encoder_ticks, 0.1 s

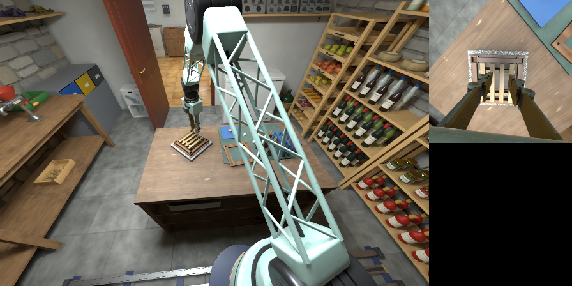R joints -18 53 86 1 41 69, 879 283 1006, 1 1 -100, -78 -63 -2, 44. Torso joints 278. Base. Head -5 47. Camera 60 204 1707, 68 -6 -73, -8 -100 0
1840,2646,3024,2054,2511,2835,44,278,0,0,2048,1996,2580

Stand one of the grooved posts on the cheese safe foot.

1874,2621,3060,2050,2510,2850,44,278,0,0,2048,1995,2580
